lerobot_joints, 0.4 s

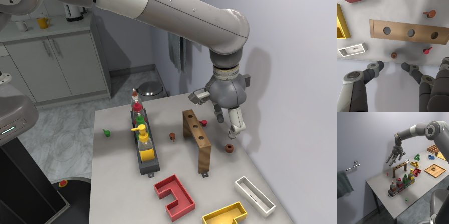R joints -38 55 12 63 -29 66 -113, 581 518 135, 6 9 -99, -82 57 0, 47, tips 0 -36 176, 30 125 157, 0 34 178, -30 125 157. Torso joints 703. Base. Camera 770 63 578, -53 57 -63, 77 63 -7
{"j1.pos": -37.9, "j2.pos": 54.7, "j3.pos": 12.5, "j4.pos": 63.3, "j5.pos": -29.0, "j6.pos": 66.5, "j7.pos": -113.1, "grip.pos": 31, "thumb_x.pos": 0.0, "thumb_y.pos": -36.2, "thumb_z.pos": 176.2, "index_x.pos": 30.3, "index_y.pos": 124.7, "index_z.pos": 157.0, "middle_x.pos": 0.0, "middle_y.pos": 33.8, "middle_z.pos": 178.1, "ring_x.pos": -30.3, "ring_y.pos": 124.8, "ring_z.pos": 156.8, "t1.pos": 703.5, "forward.pos": 0.0, "left.pos": 0.0, "turn_left.pos": 0.0}

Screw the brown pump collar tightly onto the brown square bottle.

{"j1.pos": -36.5, "j2.pos": 63.6, "j3.pos": 16.8, "j4.pos": 55.5, "j5.pos": -31.6, "j6.pos": 65.7, "j7.pos": -130.6, "grip.pos": 30, "thumb_x.pos": 0.0, "thumb_y.pos": -36.1, "thumb_z.pos": 176.3, "index_x.pos": 30.3, "index_y.pos": 124.7, "index_z.pos": 157.2, "middle_x.pos": 0.0, "middle_y.pos": 34.3, "middle_z.pos": 178.1, "ring_x.pos": -30.3, "ring_y.pos": 124.8, "ring_z.pos": 156.7, "t1.pos": 703.5, "forward.pos": 0.0, "left.pos": 0.0, "turn_left.pos": 0.0}
